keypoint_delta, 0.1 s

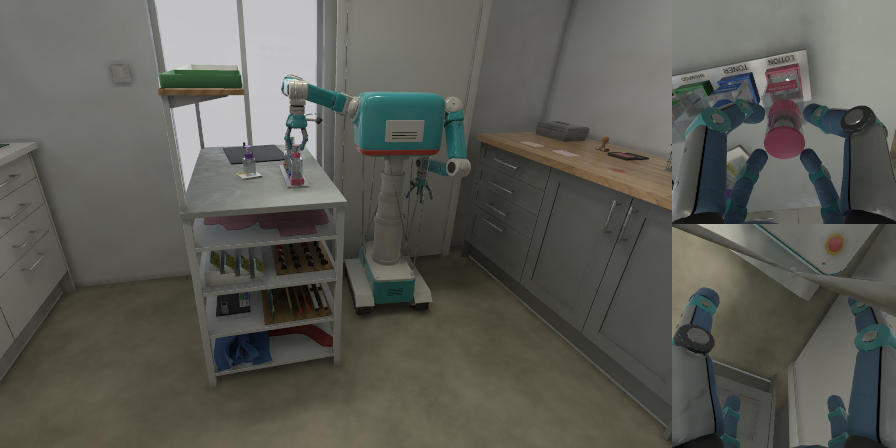R 521 776 2092, 0 100 -1, 8 1 100, 126, tips 0 -73 123, 72 0 123, 0 72 123, -72 0 123. L -153 339 1476, -5 100 1, 75 4 -66, 48, tips 0 31 123, 30 0 123, 0 -31 123, -30 0 123. Base. Camera 1356, 1 42 91, 100 -2 0

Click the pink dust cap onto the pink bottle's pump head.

R500500500 L500476500503500498496500504t500499500m500500500r499500500 B500500500
